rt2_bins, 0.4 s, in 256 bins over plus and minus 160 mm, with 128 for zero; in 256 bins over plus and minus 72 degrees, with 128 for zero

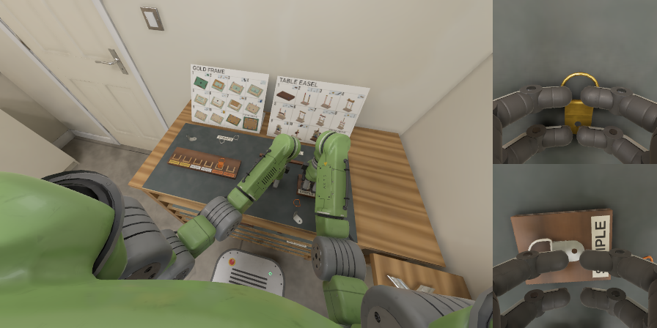R 477 -153 876, 0 0 -100, -100 4 0, 8, tips 18 -12 130, 18 12 130, -18 12 131, -18 -12 131. L 482 -4 830, 2 7 -100, 100 -4 2, 6, tips 18 12 131, 18 -10 129, -18 -9 128, -18 10 128. Base. Camera 98 17 1506, 54 14 -83, 25 -97 0

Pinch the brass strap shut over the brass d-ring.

0 129 128 128 128 128 128 239 128 128 128 128 128 128 128 128 128 128 128 128 132 130 149 124 128 128 187 128 139 129 128 115 129 128 110 129 128 144 128 128 128 128
